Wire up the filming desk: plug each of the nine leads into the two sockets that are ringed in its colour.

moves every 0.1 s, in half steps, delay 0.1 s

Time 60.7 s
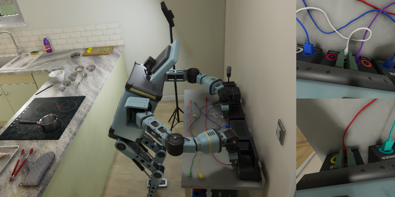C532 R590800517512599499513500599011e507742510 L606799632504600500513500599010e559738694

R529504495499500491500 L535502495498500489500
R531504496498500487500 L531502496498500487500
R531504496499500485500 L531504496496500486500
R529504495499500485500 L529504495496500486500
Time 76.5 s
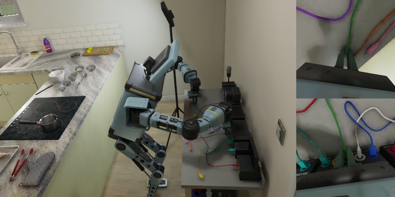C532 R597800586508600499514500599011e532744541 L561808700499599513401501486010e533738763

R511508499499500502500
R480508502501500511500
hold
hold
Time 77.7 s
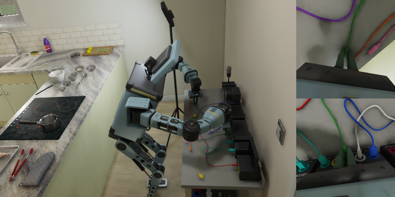C532 R598801586511599499514500599011e532745539 L562808700498599514401500486010e533738763

R485492501500500494500
R489494501
R496498501
hold
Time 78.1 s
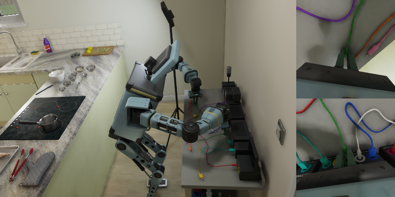C532 R596800587513599498514500599011e530745537 L562808700498599514401500486010e533738763

hold
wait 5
R506500500
R513500500
R515500501
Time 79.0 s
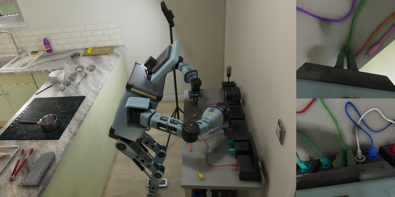C532 R596800586513599498514500599011e530745537 L562808700498599514401500486010e533738763

R513500500
R511500499
R511500499
R515500499
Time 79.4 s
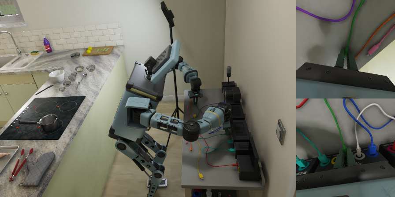C532 R599800586513599499514500599011e531745539 L562808700498599514401500486010e534738763

R518500496
R525500496499502496500
R525502496
R529502495500500494500
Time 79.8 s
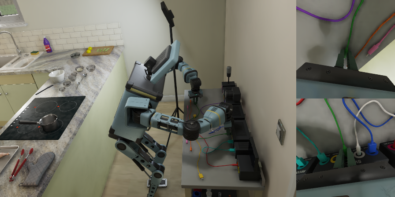C532 R600800586512599498514500599011e532745541 L562808700498599514401500486010e533738763

R532502494501500492500
R527502496499500489500
R529504495499500485500
R529504495499500483500e497494491
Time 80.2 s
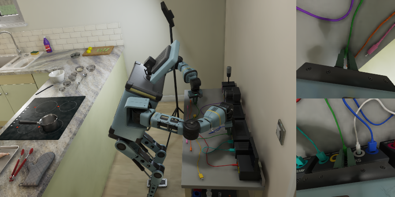C532 R601800586512599498514500599011e533745542 L562808700498599514401500486010e533738763

R527504494499500483500
R520502496499500489500
R511502498499500496500
R504500499500500500500
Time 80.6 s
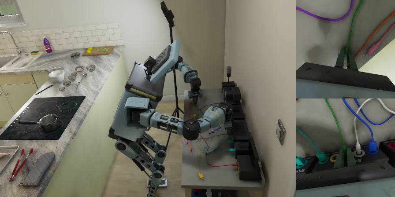C532 R601800586515599498514500599011e532744541 L562808700498599514401500486010e533738763

R500500500502500501500
hold
R500500500500500500500
hold
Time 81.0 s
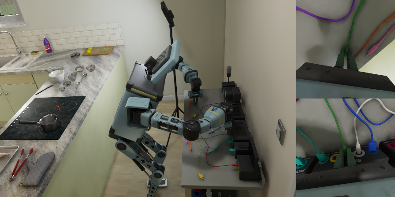C532 R601800586514599499514499599011e532744540 L562808700498599514401500486010e534738763

hold
R500500500500500500510 L502484501
R500500500500500500508 L502462501500504500500
L508436503500526500500
R498498499 L518424504500548500500
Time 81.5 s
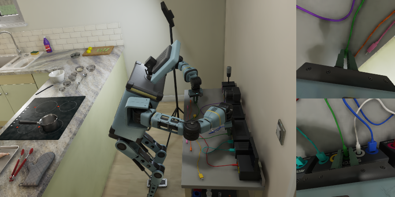C532 R601800586514599499514499599019e532744540 L562804700498599513401500487010e533736763

R494484500 L537440510500560500500
R486468497500502500500 L552466513502562501500
R469458479500510500500 L562488517500566500500e504488495
R451460452499518502508 L568498517500572500500e503488497
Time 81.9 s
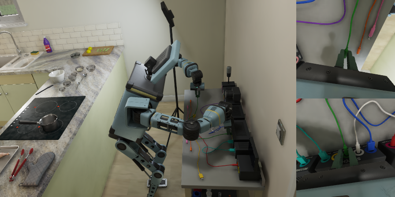C532 R600796586514599499514499599019e532743539 L569792702504599513404500528010e532732764

R434474425500530500500 L568500517500576500500
R428492408500538500500 L566502516501578498500
R424502400499546502500e429494417 L566502516499576497500
R422502400499550502500 L568502517500576500500
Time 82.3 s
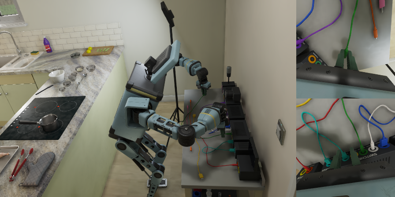C532 R586791571514599496534499594027e521741523 L584791706510599509433500574010e533731763

R422500400500554500500 L572502518500578500500
R423502398502556501500 L575506517500576500500
R424502399501556503500 L576518513500570500500e525504475
R422502400499554502500 L575532510501562498500e529508470
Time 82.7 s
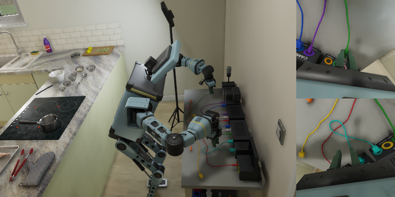C532 R569791550511599491568499573027e503740507 L600792709514599502484500599010e535732761

R423506402499552502500 L555536506501538498500
R423508402499550502500 L534532501
R425510403499542502500 L516518497
R429510409500534500500 L505508497
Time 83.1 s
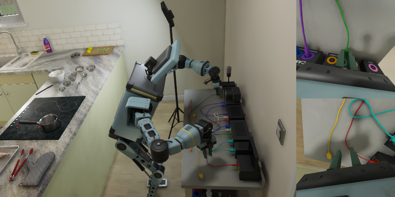C532 R552792528506599488591499541027e481739497 L612799711514599498513500599010e541734755

R444508428500522500500
R462506451499512502500
R481504475499506502500
R493502489
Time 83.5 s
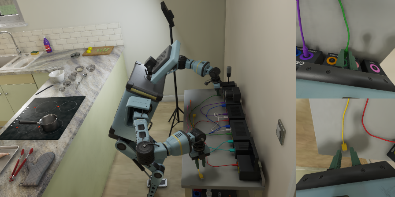C532 R540794512504599487597500523027e465736494 L613800710515599498513500599010e541735755

hold
hold
hold
R501520496500502500500 L506500500
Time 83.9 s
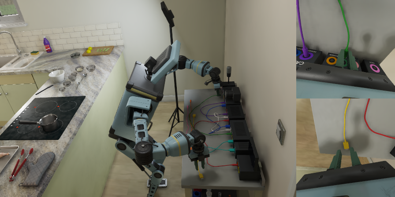C532 R539794511503599487598500522027e464736494 L613800710515599498513500599010e541735755

R504540493498504499500 L513498500
R504552493498504499500 L515498501
R502554494500504500500 L513500500
R501544498 L511500498
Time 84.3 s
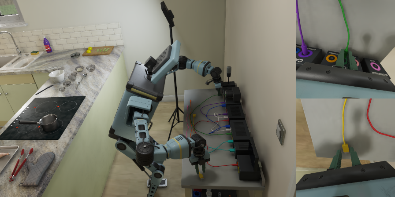C532 R539803510503599486598500520027e465738494 L615799710514599498513500599010e542735753

R500532500 L513502498
R500518500 L518502498
R503506499500500500473 L520502498
L524502498499500497500
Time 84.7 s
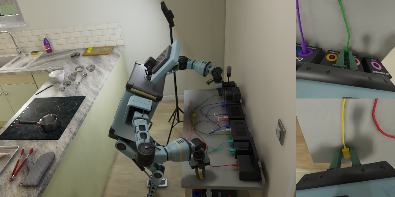C532 R539808509503599486598500519027e466739495 L617799710514599498513500599010e543735751

R502500501 L526504498499500496500
L530504498498500493500
L533504496499500491500
L528504497499500489500
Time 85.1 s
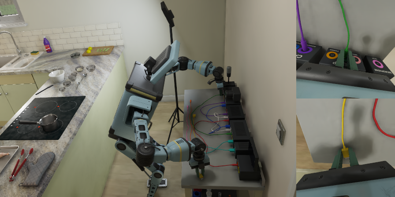C532 R539808509503599487598500519019e466739495 L618799710513599498513501599010e545736749

L530504498498500487500
L530506498498500482500
L528506497498500482500
L520504498498500489500
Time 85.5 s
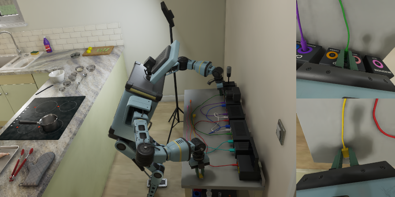C532 R539808509503599487598500519019e466739495 L618799710516599498513500599010e545736750

L511504499499500497500
L504502499499500502500
L500502500501500503500
L500502500
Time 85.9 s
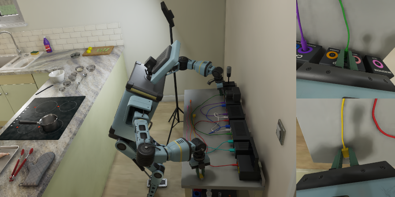C532 R539808509503599487598500519019e466739495 L618799710515599497513501599010e544736751

hold
hold
R500480500 L500502500499500502510
R502458501500496500500e496484499 L500502500499500502509
R511434499500480500500
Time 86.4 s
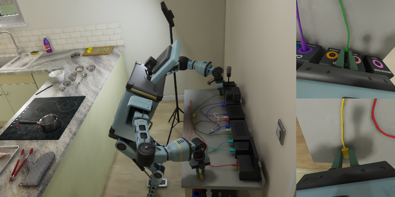C532 R540807509503599487598500519019e465739494 L618799710514599498513501599014e544736751

R523422499500460500500 L498498499
R549442498500444500500 L491486501
R575470498500434500500 L483466501500498500500
R587492500500428500500 L454460491500482500500e480474527
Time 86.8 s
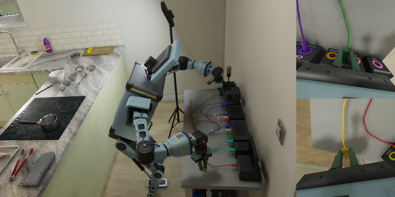C532 R545793509507599488590499545019e467736495 L617798710514599497513501599019e544735751

R591500499500426500500e567504514 L424462481500464500500
R592502497498424499500 L402476471500446500500
R594504498499426497500 L393492466500434500500
R596520498501432498500 L395500467500426500500
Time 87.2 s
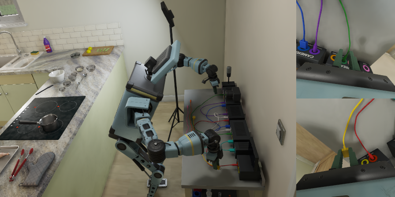C532 R565792509512599493553500585019e483738498 L603791706515599501489501599019e538731758

R590534496500442500500 L401500469499426502500e487496513
R565538496498464499500 L403502469499426502500e494494504
R537534498 L403502467499424502500e500498500
R514522496 L401502467499424502500e503502497
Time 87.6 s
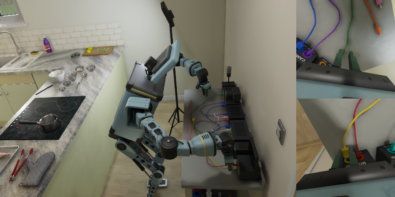C532 R583797508513599498515500599019e498741505 L581791700512599508439501579019e535730762

R503512499500500500500 L397504467501426503500e510504491
R501500498 L394508464500432500500e512504489
L396514465500440500500e515508486
L426506475500460500500
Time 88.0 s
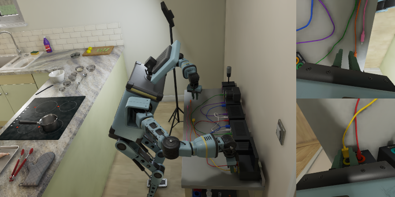C532 R585801508514599498514500599019e500743506 L559792692506599513407501536019e536731760

L460504487499482502500
L476504490499494502500e504534495
L479504489499496502500e500576494
L481504494500494500500e494592492
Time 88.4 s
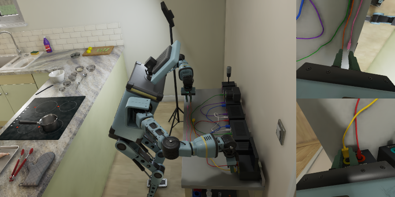C532 R585800508514599498514500599019e500742506 L547793688503599513402501518019e538734758

Le492562497
L497502501
hold
hold
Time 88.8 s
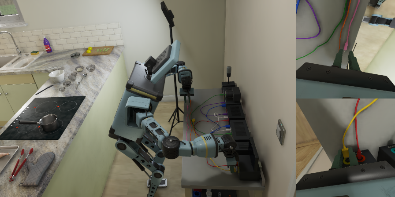C532 R585800508514599498514500599019e500742506 L544794688503599513401501515019e537747757

R506500500 L499518504
R513500500 L499538508
R515500501 L501552509499500502500
R513500500 L501556509
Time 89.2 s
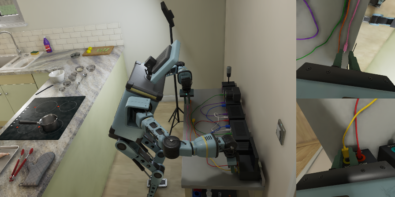C532 R586800507514599498514500599019e501742506 L544798689503599513401500515019e536749758

R511500498 L500546506
R516502497 L500532500
R522502497 L501516498
R528504497499500496500 L501506498500500500480
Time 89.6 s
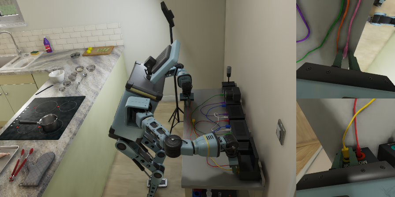C532 R587800507513599499514500599019e504742508 L544808690502599513401500515019e533753759

R531504496498500493500
R535504495499500491500
R535506495498500487500
R531506496499500485500
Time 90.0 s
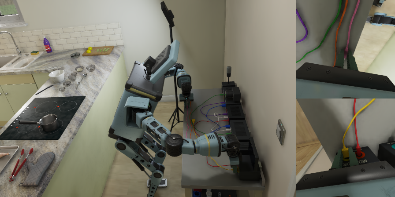C532 R589800507512599498514500599020e506742510 L544808690502599513401500515010e533753759

R531506496499500485500
R530506498497500484500 L507502498
R522504497498500489500
R513502498499500496500
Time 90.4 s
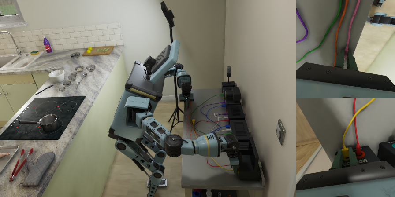C532 R589800507515599498514500599019e504743509 L544808690502599513401500515010e533753759

R506502500500500500500
R502502501501500503500
R502502501
hold
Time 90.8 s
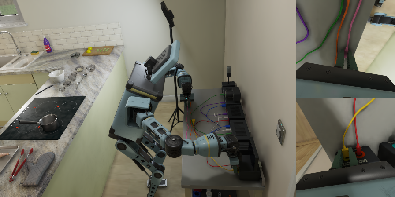C532 R589800507514599498514500599019e504743508 L544808690502599513401500515010e533753759

hold
R502502501500500500510 L502484501
R502502501500500500508 L502462501500502500500
L507434504500512500500
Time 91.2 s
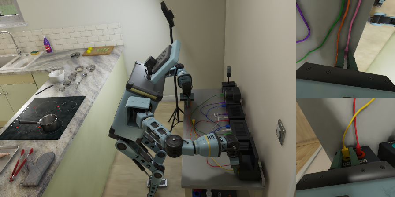C532 R589800507514599498514500599028e504743508 L545806690502599513401500515010e533753759

R497498501 L517420512500524500500
R491480501 L540438530500534500500
R487462508500498500500 L565466551500540500500
R477454543500490500500 L584486564500548500500
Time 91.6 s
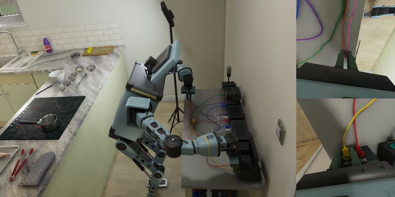C532 R588797507514599498514500599027e504742508 L551792694505599512406500535010e533746762

R467460584500480500500e478482484 L592498571500558500500
R465476611500472500500e485484489 L595502574501564498500
R466494626500466500500 L595502574501566498500
R467500635502458501500 L596502572501568498500
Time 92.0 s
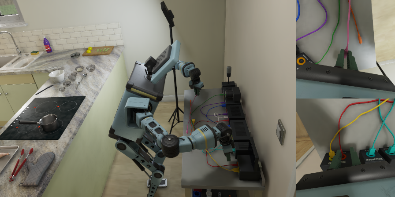C532 R581791526515599500497500600027e499739505 L571791710509599509429500571010e525742770

R467500637502454501500 L594502572500568500500e489488509
R467502637501452503500 L592504571500566500500e500490500
R467502637501450503500 L594504572501564498500e508496494
R467502637502448501500 L594506572501560498500
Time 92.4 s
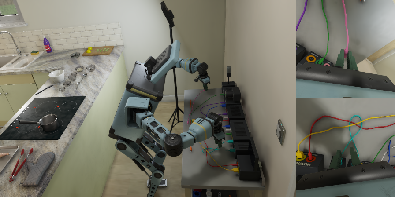C532 R575790556513599505464500593027e503739507 L591791725513599503471501596010e522740771

R465502634502448501500 L593506569500554500500
R466500632502446501500 L588518557500544500500
R466500632500448500500e559502556 L581532542501534498500
R466502632500450500500e562500565 L559538520501520498500
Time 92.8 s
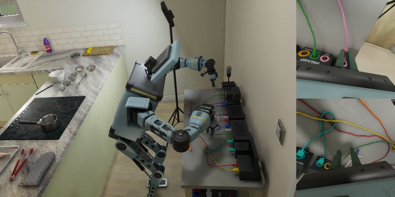C532 R567791585510599510430500572027e514742516 L611794739513599498508501600010e529741767

R466502632502452501500e563502576 L533534503
R466506632502454501500 L515522494
R467506630500458500500 L505508497
R467510630500462500500
